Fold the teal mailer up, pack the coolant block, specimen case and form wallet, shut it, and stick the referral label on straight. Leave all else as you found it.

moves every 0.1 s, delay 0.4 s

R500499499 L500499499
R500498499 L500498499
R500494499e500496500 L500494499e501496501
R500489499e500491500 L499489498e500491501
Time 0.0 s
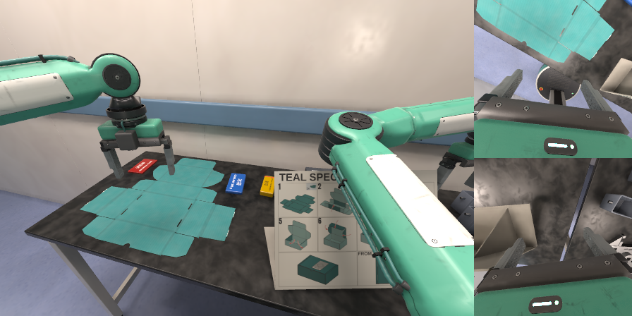C530 R653574347500600500599500512110e563534336 L449558341501600500599499512110e374518287 E493529

R500484498e500486501 L499485498e500486501
R499480498e500483501 L500481499e501482502
R499476499e500480500 L500477499e501479502
R500473499e500477500 L500473499e502478501
R500475499e500479500 L500475499e501479501
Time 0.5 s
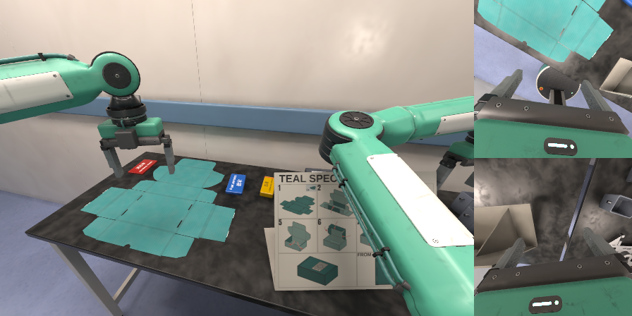C530 R653574347500600500599500512110e563533336 L449558341500600500599500512110e374518287 E493529

R500476498e500480500 L500476498e501480502
R500478499e500480500 L500478499e501480502
R500478499e500480500 L499478499e501480501
R499479499e500481500 L500479499e501481501
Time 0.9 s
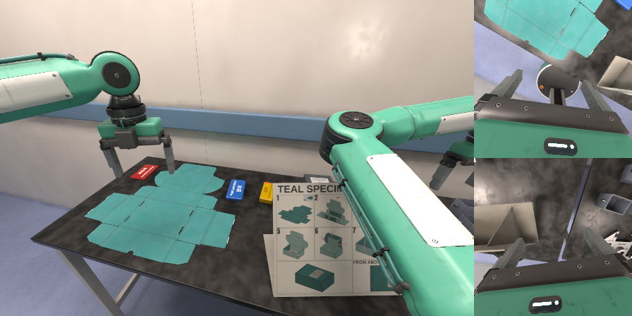C530 R653573347500600500599500512110e563533336 L449557341500600500599500512110e374518287 E493529

R499482498e499484501 L500482499e500483502
R500480499e500482501 L500481499e500481502
R500478499e500480501 L499478499e500479501
R500476499e500479500 L499476498e501479501
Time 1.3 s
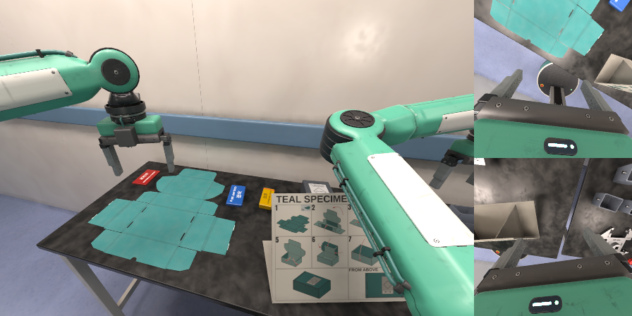C530 R653572347500600500599500512110e563533336 L449556341500600500599499512110e374517287 E493529

R500478498e500480500 L500478498e501480502
R500478498e500480500 L500479499e501480502
R499478499e500480500 L500478499e501480502
R499479499e499481500 L500479499e501481502
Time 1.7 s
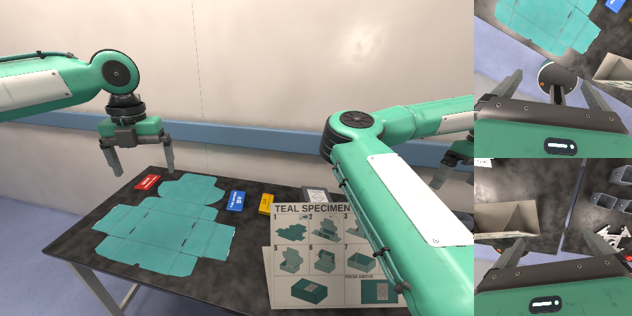C530 R653573347500600500599500512110e563533336 L449557341501600500599499512110e374518287 E493529

R500479499e500482501 L500479499e501481502
R500479499e500482501 L500480498e501480502
R500479499e500480501 L500479498e501480501
R500478498e500480500 L499478499e501480501
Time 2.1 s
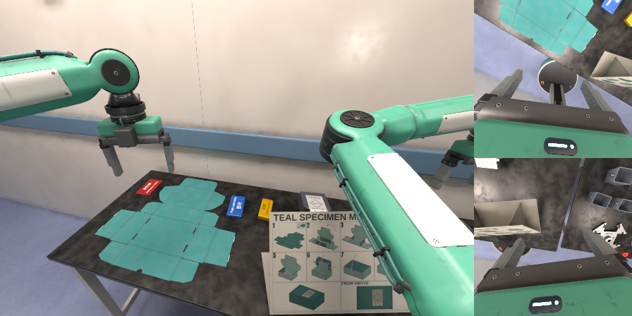C530 R653572347500600500599500512110e563533336 L449556341500600500599499512110e374518287 E493529

R499479498e500481500 L499479499e501481502
R499479499e500482501 L500480498e501481502
R500479499e500481501 L500479498e501480502
R500481499e500481501 L500481499e500481502
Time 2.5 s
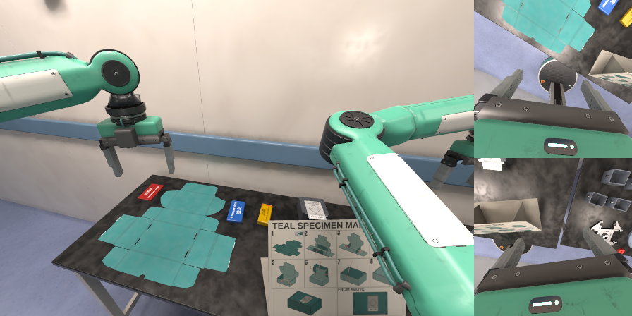C530 R653573347500600500599500512110e563533336 L449557341500600500599500512110e374518287 E493529

R500486498e499485501 L500486499e500484502
R500491499e499491501 L499491498e500490501
hold
R499498499
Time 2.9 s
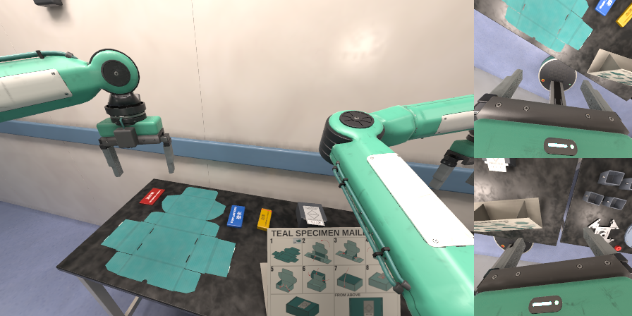C530 R653573347500600500599500512110e563533336 L449557341500600500599500512110e374518287 E493529

hold
L500498499
hold
hold
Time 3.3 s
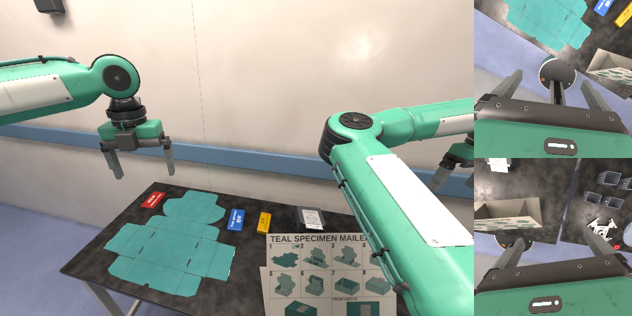C530 R653574347500600500599500512110e563534336 L449558341501600500599499512110e374518287 E493529

B500503498
B501510495
B502517492
B502524488
B502530485
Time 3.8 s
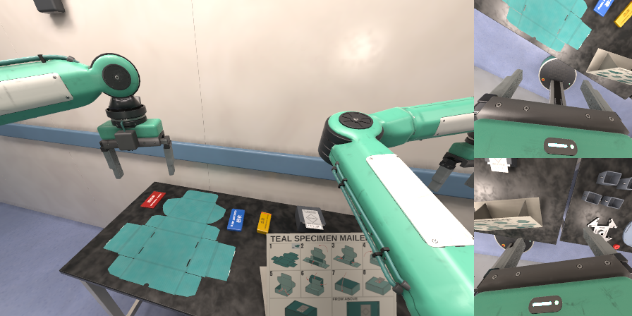C530 R653574347500600500599500512110e563534336 L449558341500600500599500512110e374518287 E493529

B503537482
B504543479
B505548476
B506553473
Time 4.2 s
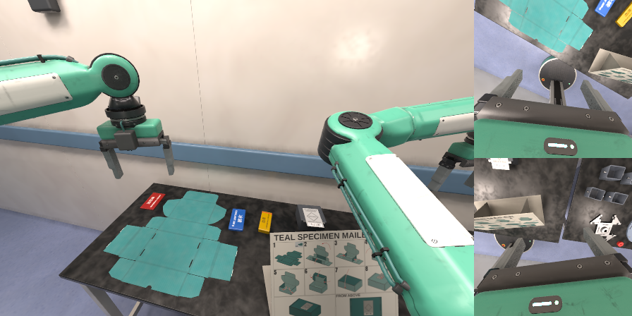C530 R653574347500600500599500512110e563534336 L448558341500600500599500512110e374518286 E493529

B506558471
B506563469
B507566468
B508568466
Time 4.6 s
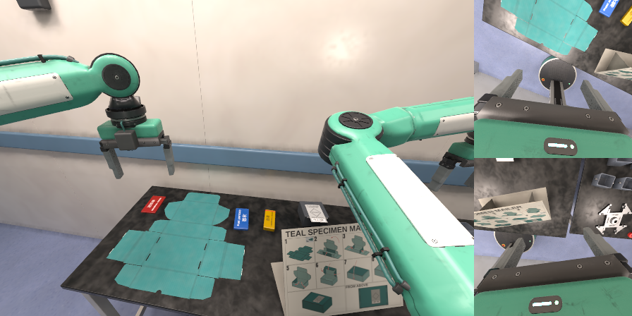C530 R653574347500600500599500512110e564534337 L449558341500600500599500512110e376518285 E493529

B508570465
B507572464
B508574463
B508573464
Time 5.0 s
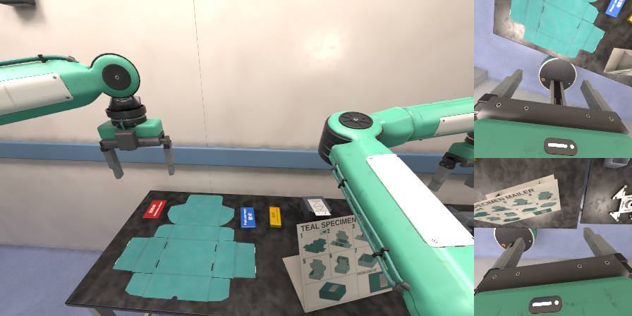C530 R653574347500600500599500512110e564534337 L449558341500600500599500512110e377518285 E493529

B508572464
B508571464
B507569465
B507567467
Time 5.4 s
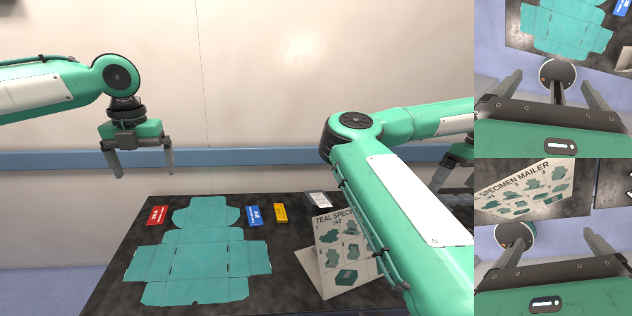C530 R653574347500600500599500512110e565534337 L449558341500600500599500512110e377518285 E493529

B507564469
B506560471
B505555472
B505550475
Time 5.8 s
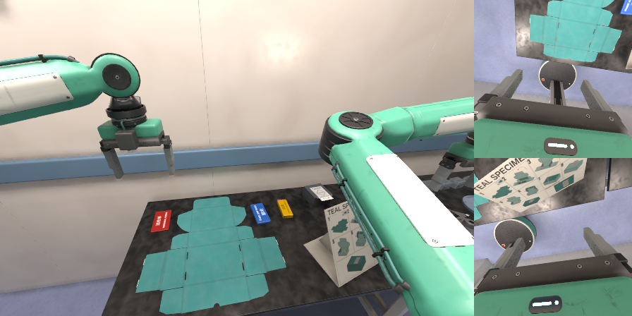C530 R653574347500600500599500512110e565534337 L449558341501600500599499512110e377518285 E493529

B505545478
B504539480
B503532483
B502526487
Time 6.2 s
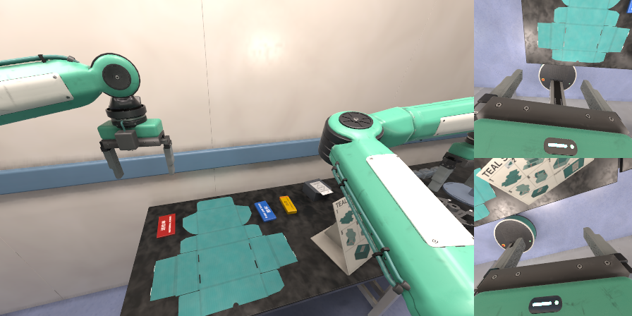C530 R653574347500600500599500512110e565534337 L449558341501600500599499512110e377518286 E493529

B502520491
B501513494
hold
hold
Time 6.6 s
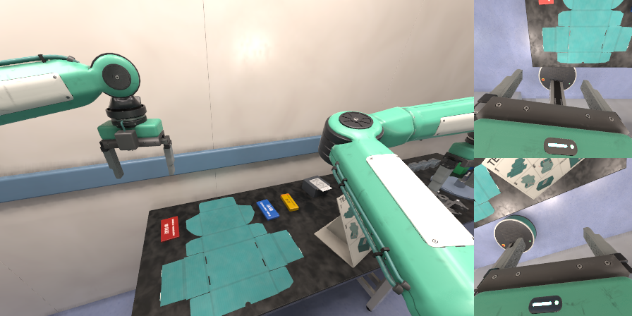C530 R653574347500600500599500512110e564534336 L449558341501600500599499512110e376518286 E493529

hold
hold
hold
hold
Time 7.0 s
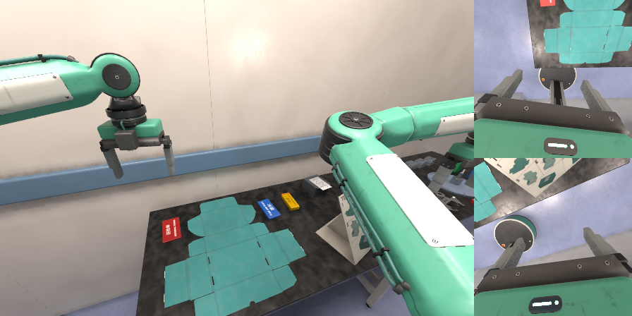C530 R653574347500600500599500512110e563533336 L449558341501600500599499512110e375518287 E493529

hold
hold
hold
E502507
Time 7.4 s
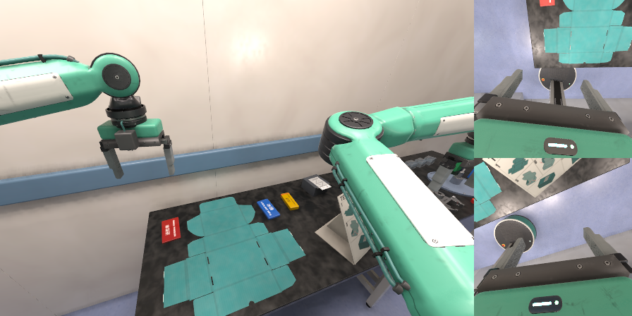C530 R653574347500600500599500512110e562533336 L449558341500600500599500512110e374518287 E493529

E508529
E516556
E521573
E520568
E513545
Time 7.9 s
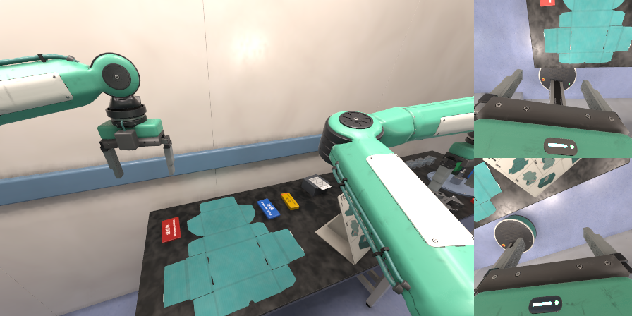C530 R653574347500600500599500512110e563533336 L449558341500600500599500512110e374518287 E493530

hold
hold
hold
hold
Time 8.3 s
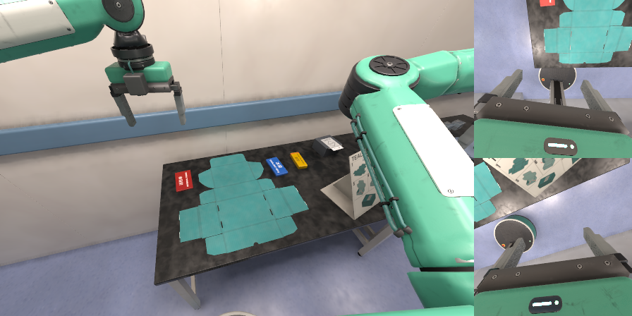C545 R662569339500600500600500504110e571528334 L458553348500600500600499504110e379513299 E497544

hold
hold
hold
R500499498
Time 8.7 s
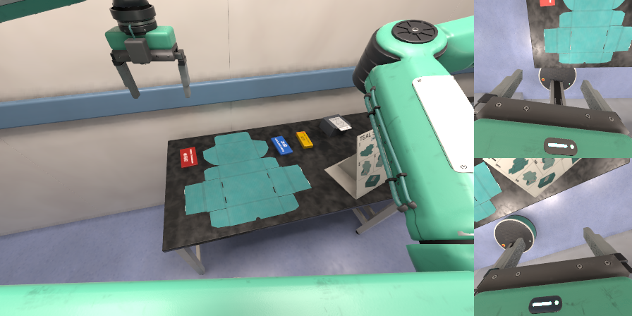C549 R664568336500600500600500502110e573527334 L460552350500600500600500502110e380512303 E499549

R502500496499500499500
R504501494498500498500
R506502492497499497500
R509503490496499496500
R511503487495499495500
R513503485494499493500e502518504
R514503483493499492500e502521504
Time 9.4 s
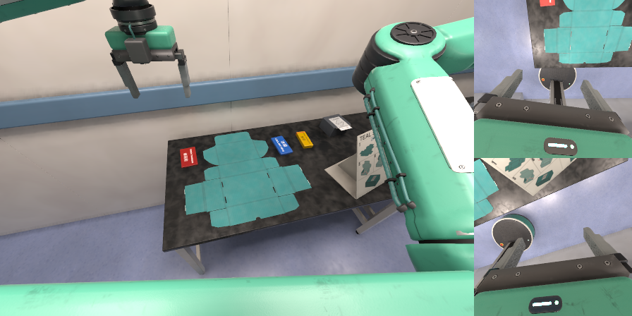C549 R665568335502600498600498503110e573528334 L460552350501600500600499502110e380512303 E499549

R515503481492498492500e503523504
R517502478490498491500e504525504
R519500476489498490500e505525503
R519498475488497490500e506527502
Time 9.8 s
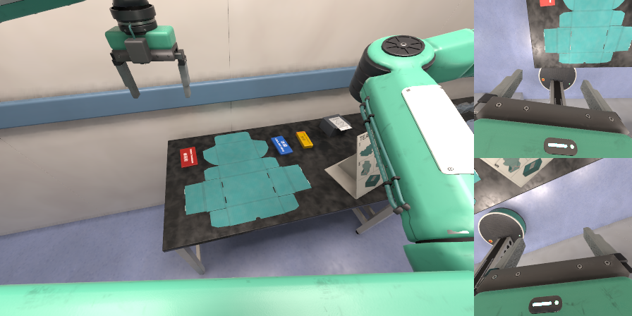C549 R670570330510599490599490504110e574533335 L460552350500600500600500502110e380512303 E499549

R519495473486496489500e506530502
R520492472484496489500e505534502
R520489471483496488500e505534500
R519487472481495488500e506539498
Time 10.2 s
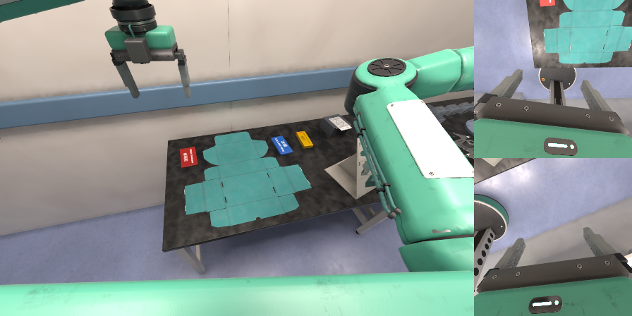C549 R678570321524594476597478510110e576542337 L460551350500600500600500502110e380511303 E499549

R517482473480495488500e505539497
R516477474478495487500e506540495
R514473477476494487500e507541493
R511469480474494488500e507544490
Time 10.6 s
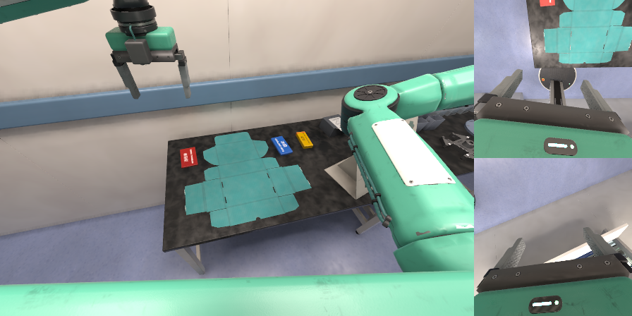C549 R687568309540581457591466523110e578555337 L460552350500600500600500502110e380512303 E499549

R508465484473494488500e508545488
R504462490471494488500e508546485
R500460496470494488500e508547482
R495458503468494488500e508547479
